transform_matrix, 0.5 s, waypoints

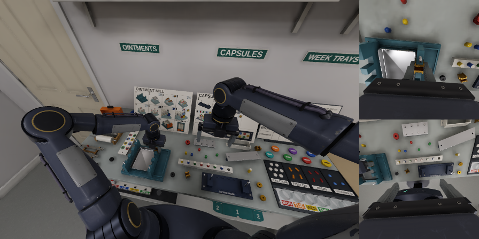R 371 -66 301, 0 0 -100, 0 -100 0, 110. L 416 216 86, 0 0 -100, 0 -100 0, 23. Base. Camera 54 16 705, 71 13 -69, 18 -98 0
right matrix: 1.000 0.000 -0.002 0.371 0.000 -1.000 -0.001 -0.066 -0.002 0.001 -1.000 0.301; gripper: 0.110
left matrix: 1.000 0.002 -0.002 0.416 0.002 -1.000 0.001 0.216 -0.002 -0.001 -1.000 0.086; gripper: 0.023
base: 0.000 0.000 0.000

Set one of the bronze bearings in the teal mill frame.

right matrix: 1.000 0.000 -0.001 0.371 0.000 -1.000 -0.001 -0.066 -0.001 0.001 -1.000 0.301
left matrix: 1.000 0.002 -0.001 0.416 0.002 -1.000 0.002 0.216 -0.001 -0.002 -1.000 0.086; gripper: 0.038
